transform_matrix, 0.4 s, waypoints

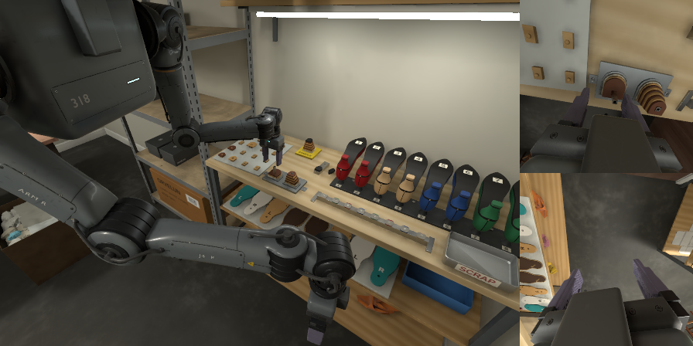R 584 -90 115, 0 0 -100, 0 -100 0, 94. L 268 506 90, 0 0 -100, 96 -27 0, 60. Base. Camera 577 -374 699, -32 75 -59, 93 36 -4
right matrix: 1.000 0.000 0.000 0.584 0.000 -1.000 0.000 -0.090 0.000 0.000 -1.000 0.115; gripper: 0.094
left matrix: 0.268 0.963 0.001 0.268 0.963 -0.268 -0.001 0.506 0.000 0.001 -1.000 0.090; gripper: 0.060
base: 0.000 0.000 0.000

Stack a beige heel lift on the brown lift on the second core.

left matrix: 0.252 0.968 -0.005 0.172 0.968 -0.252 -0.003 0.609 -0.004 -0.004 -1.000 0.079
